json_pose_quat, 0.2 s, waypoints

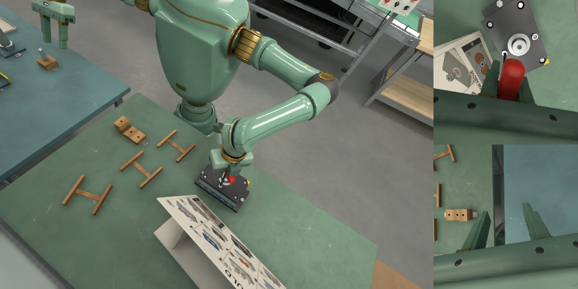R 465 -272 311, 46 8 -88, 18 -98 0, 51. L 461 413 188, -1 0 -100, -74 67 0, 20. Base. Camera 772 482 798, -52 -20 -83, -54 83 14
{"right": {"position": [0.465, -0.272, 0.311], "rotation": [0.021, -0.967, -0.088, -0.240], "gripper": 0.051}, "left": {"position": [0.461, 0.413, 0.188], "rotation": [0.004, 0.404, -0.915, 0.000], "gripper": 0.020}, "base": [0.000, 0.000, 0.000]}

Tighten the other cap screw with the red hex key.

{"left": {"position": [0.463, 0.411, 0.188], "rotation": [0.005, 0.614, -0.789, 0.001], "gripper": 0.001}}
